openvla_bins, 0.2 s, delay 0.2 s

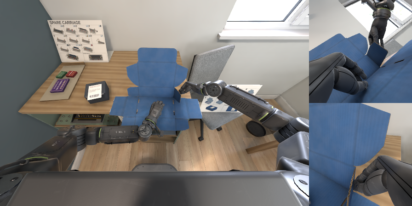R 153 -64 630, -67 50 55, -13 -81 57, 0, tips 12 34 105, 17 41 105, 3 41 105, -10 43 102, -24 44 91. L 46 24 625, 33 -20 92, -27 92 29, 3, tips 13 -33 104, 18 -48 106, 4 -48 105, -10 -49 102, -23 -51 92. Base. Head 0 54. Camera 1340, 0 -58 -81

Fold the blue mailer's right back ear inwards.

109 127 139 128 128 128 0 131 143 117 128 119 123 129 123 125 128 128 128 128 128 128 128 128 128 128 128 128 109 128 129 127 128 128 128 128 128 128 128 128 128 128 128 128 128 128 128 128 128
